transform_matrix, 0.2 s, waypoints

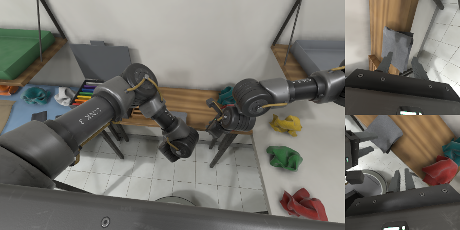R 478 -121 125, 42 20 -89, 79 -56 25, 13. L 492 32 25, 74 0 -67, -67 0 -74, 52. Base. Head 6 54. Camera 122 7 681, 58 6 -81, 10 -99 0
right matrix: 0.449 0.790 0.418 0.478 0.805 -0.561 0.195 -0.121 0.389 0.249 -0.887 0.125; gripper: 0.013
left matrix: -0.004 -0.669 0.743 0.492 -1.000 0.003 -0.003 0.032 0.000 -0.743 -0.669 0.025; gripper: 0.052
base: 0.000 0.000 0.000
head: 0.100 0.951

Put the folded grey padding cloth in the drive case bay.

left matrix: -0.003 -0.670 0.742 0.500 -1.000 0.000 -0.003 0.033 0.002 -0.742 -0.670 0.013
